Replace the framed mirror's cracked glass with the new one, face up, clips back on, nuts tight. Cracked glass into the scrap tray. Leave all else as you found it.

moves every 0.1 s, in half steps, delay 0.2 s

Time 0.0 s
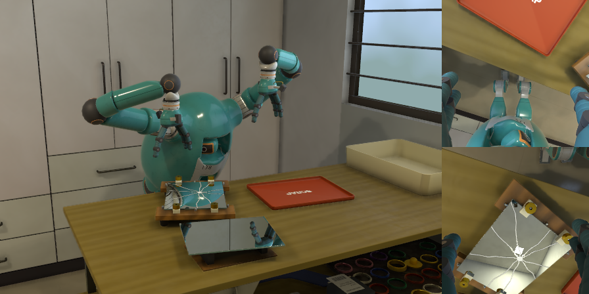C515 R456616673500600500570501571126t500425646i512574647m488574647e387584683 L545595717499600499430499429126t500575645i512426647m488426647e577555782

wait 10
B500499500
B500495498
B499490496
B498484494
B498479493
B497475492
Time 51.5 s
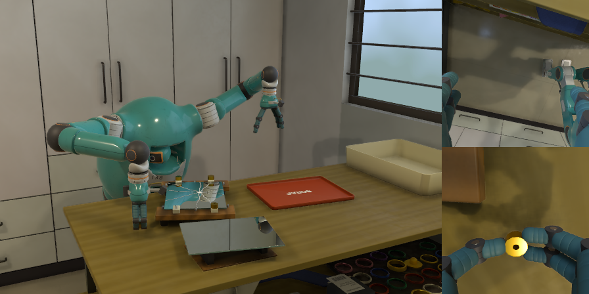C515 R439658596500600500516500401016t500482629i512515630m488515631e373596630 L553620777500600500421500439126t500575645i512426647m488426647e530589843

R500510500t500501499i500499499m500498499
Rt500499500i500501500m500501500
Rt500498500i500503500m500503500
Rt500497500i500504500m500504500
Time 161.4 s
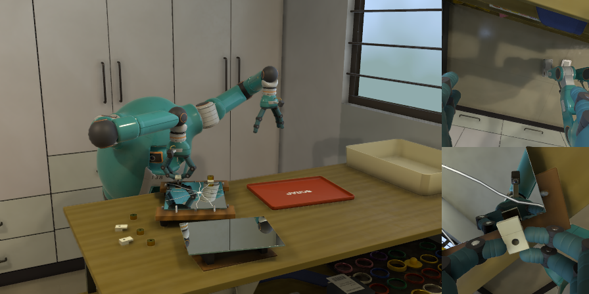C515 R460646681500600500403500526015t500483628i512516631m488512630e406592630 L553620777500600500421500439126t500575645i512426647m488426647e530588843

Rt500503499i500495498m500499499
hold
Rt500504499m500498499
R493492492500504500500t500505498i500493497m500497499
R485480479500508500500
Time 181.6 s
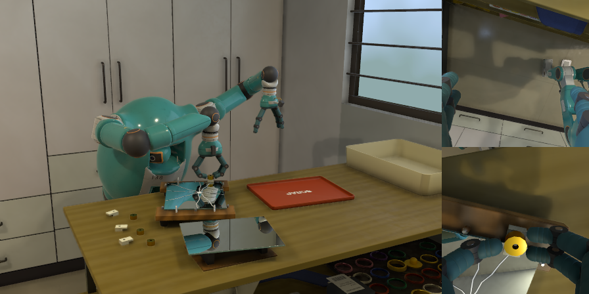C515 R490646682500600500594500534026t500477629i512520631m488519631e431602637 L553620777500600500421500439126t500575645i512426647m488426647e530589843

hold
hold
R500500500500544500500
R500500500500590500500
R500500500500610500500e496488498
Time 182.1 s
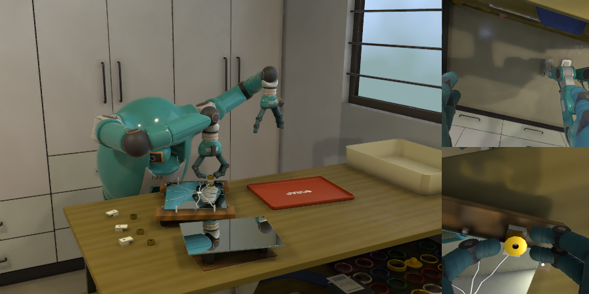C515 R490646682500600500595500531029t500476629i512522631m488522631e431602637 L553620777500600500421500439126t500575645i512426647m488426647e530589843

R500500500500612500500
R500500500500614500500
R500500500502612499500
R502498499502612499500e497488500
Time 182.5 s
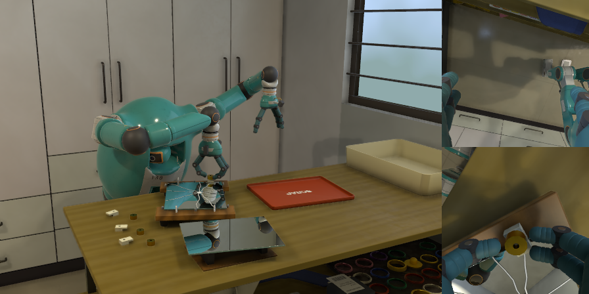C515 R490646682500600500588500453029t500476629i512522631m488522631e431600638 L553620777500600500421500439126t500575645i512426647m488426647e530589843

R500498500500612500500
R500500500500612500500
R500500500500612500500e493484498
R500500500502614499500
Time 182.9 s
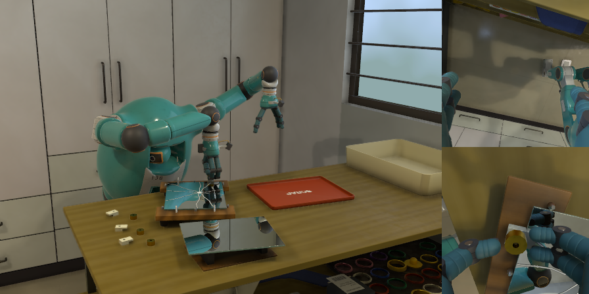C515 R490646682500600500525500403029t500476629i512522631m488522631e430598638 L553620777500600500421500439126t500575645i512426647m488426647e530589843

R500500500502614499500
R500502500500612500500
R500500500500610500500
R500500500500612500500e500482503
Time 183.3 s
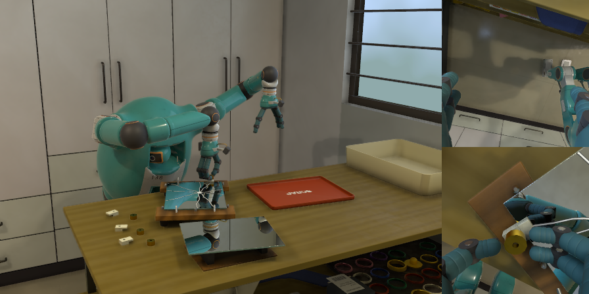C515 R490646682500600500445501417029t500476629i512522631m488522631e429595637 L553620777500600500421500439126t500575645i512426647m488426647e530589843

R500500500500612500500
R502498499500614500500
R500498500502612499500
R500500500502612499500
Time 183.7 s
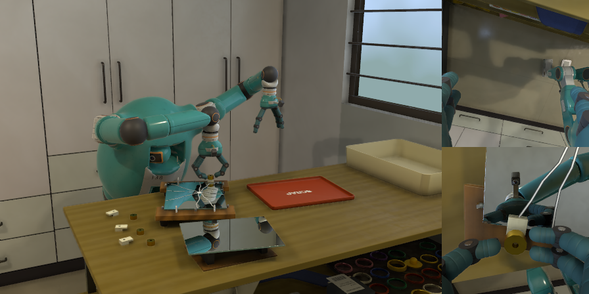C515 R490646682500600500401500484029t500476629i512522631m488522631e429592638 L553620777500600500421500439126t500575645i512426647m488426647e530589843

R500500500500610500500e497482503
R502500499500612500500
R500500500500612500500
R500500500502612499500
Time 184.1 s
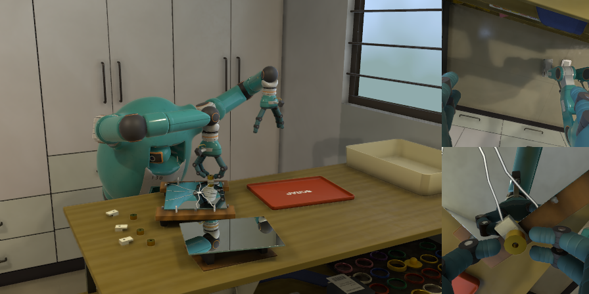C515 R490646682500600500422500562029t500476629i512522631m488522631e429590638 L553620777500600500421500439126t500575645i512426647m488426647e530589843

R500498500502612499500t500505500i500496500m500496500e495478504
R499500498500612500500t500506500i500495500m500495500
R500500500500604500500i500495500m500495500
R500500500502568499500t500503500i500495500m500495500
